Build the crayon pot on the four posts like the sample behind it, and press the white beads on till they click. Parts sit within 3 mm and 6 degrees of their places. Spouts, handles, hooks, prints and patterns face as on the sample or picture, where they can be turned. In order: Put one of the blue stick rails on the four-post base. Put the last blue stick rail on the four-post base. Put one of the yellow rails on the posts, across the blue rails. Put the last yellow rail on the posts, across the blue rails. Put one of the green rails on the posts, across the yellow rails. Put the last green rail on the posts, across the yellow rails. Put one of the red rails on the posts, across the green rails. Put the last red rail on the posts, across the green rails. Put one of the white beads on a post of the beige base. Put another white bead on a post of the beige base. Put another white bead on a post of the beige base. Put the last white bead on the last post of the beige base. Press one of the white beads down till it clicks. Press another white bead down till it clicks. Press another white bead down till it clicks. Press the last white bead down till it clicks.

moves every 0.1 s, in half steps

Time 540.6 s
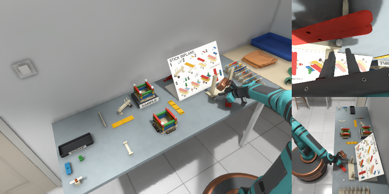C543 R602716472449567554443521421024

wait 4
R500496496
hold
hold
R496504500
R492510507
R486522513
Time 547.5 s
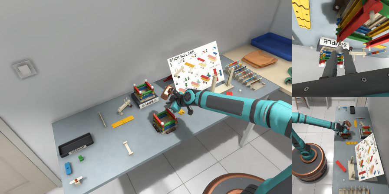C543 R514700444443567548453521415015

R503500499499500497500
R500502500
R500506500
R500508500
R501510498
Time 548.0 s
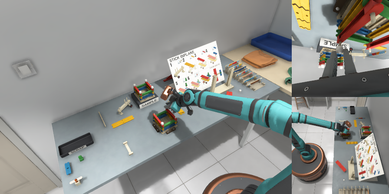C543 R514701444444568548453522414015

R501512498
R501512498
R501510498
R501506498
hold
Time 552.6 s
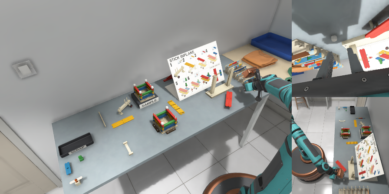C543 R647712486482568571403500476032

R513538518
R505526512
R502514505
hold
hold
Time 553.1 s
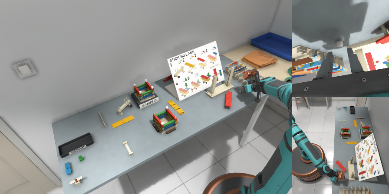C543 R649717489484568571403500478032

hold
R498504504
R496510507
R494520515
R491528520
R492528519
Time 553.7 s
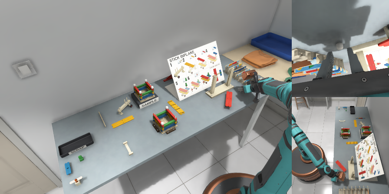C543 R648720491484568571403500478032

R494526515
hold
hold
hold
hold
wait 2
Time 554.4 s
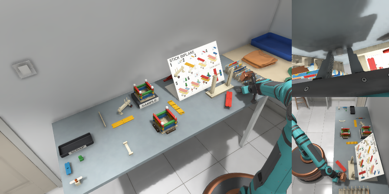C543 R647723493484568571403500478032

R499498497500500500468
hold
hold
hold
R501490498
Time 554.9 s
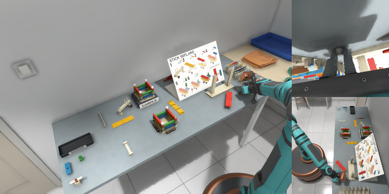C543 R647724493484568571403500478015

R501478498
R490460493502498501500
R473440483502496501500
R445432467500490500500
R413436450500482500500
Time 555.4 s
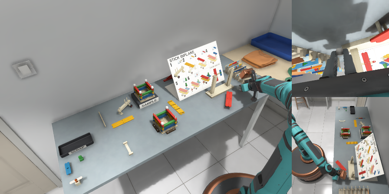C543 R643715490482568571403500475015

R390446435500476500500
R374460426500474500500
R368468424500472500500
R365474422499472502500
R363476421499472502500
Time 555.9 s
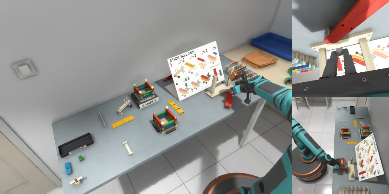C543 R619708477471568567409501459015

R363476421499472502500
R363476421499470502500
R363474421500470500500
R363476421499470502500
R363476421501470503500
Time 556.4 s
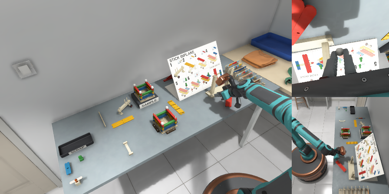C543 R593704463459568560418501443015

R364476419501470503500
R364476419501472503500
R364474419500472500500
R364474419500472500500
R364474419499470502500
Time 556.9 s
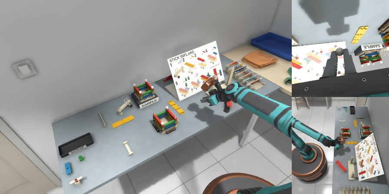C543 R567700449449568552429501430015

R364476419499470502500
R364476419499470502500
R364476419499470502500
R364478419499472502500
R366480420499472502500
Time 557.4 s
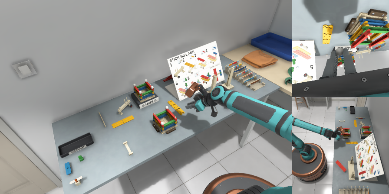C543 R542696434440568542443501418015

R376490427499474502500
R395506438499476502500
R422522454499482502500
R454534471
R478532486
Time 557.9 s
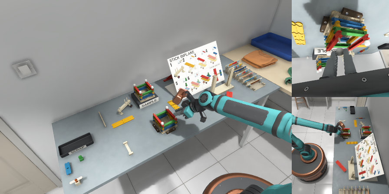C543 R525699424435568534454500411015

hold
hold
hold
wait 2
R503500499
R503504499
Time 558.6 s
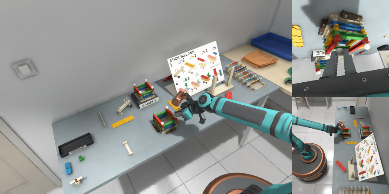C543 R524701424435568533454500411015

R503508499
R501510498
R501512498
R501512498
R501512498
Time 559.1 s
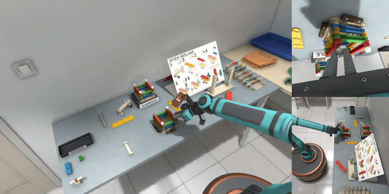C543 R524703424435568533454500411015

R500510500
hold
hold
R503500499
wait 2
R501500498500500500517
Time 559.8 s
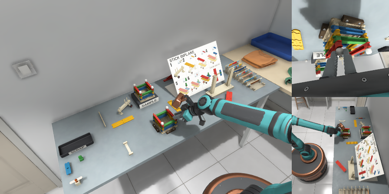C543 R524704424435568533454500411015

hold
hold
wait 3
R503484499
R502470501
R499452506501502498500
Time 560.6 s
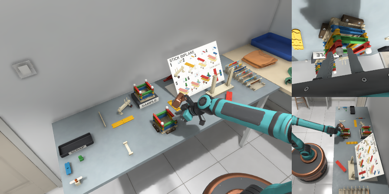C543 R524703424435568533454500411032

R497440514499508497494
R488440535495518493500
R483448557489528490500
R477462574487536486500
R474474583485540485500
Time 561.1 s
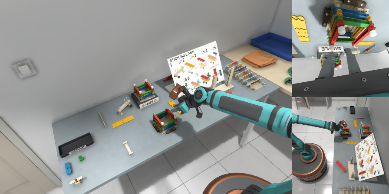C543 R522694431442572537444498417026

R475480586484542487500
R475484586483542489500
R473486585483544489500
R473488585482544491500
R474488583482544491500
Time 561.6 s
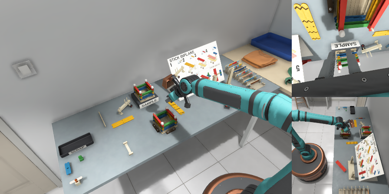C543 R517691447459581542424495435026

R474490583481544492500
R472488583480544494500
R472488583480544494500
R472488583480544496500
R470488582479544498500
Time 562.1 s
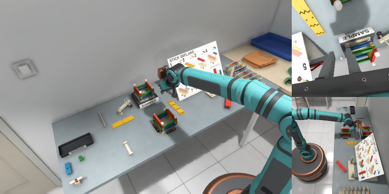C543 R512689463475588540408492461026

R471488580478544499500
R470488579479544500500
R470486579478544502500
R469486581480544503500
R469486581479544505500
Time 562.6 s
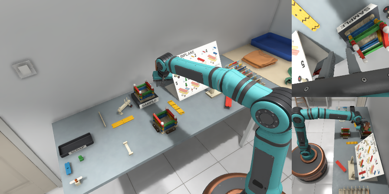C543 R506687479485593532401488490026

R469488581479544505500
R470488579480544508500
R468490578480544508500
R468492578481544510500
R467498575484546509500
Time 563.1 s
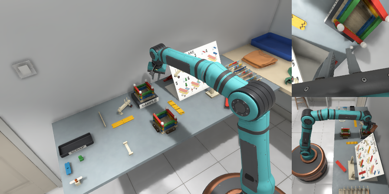C543 R500686494489597523403484521026

R470504574485546510500
R471512573487548511500
R472522569487548511500
R472532566490548511500
R474548561493548510500
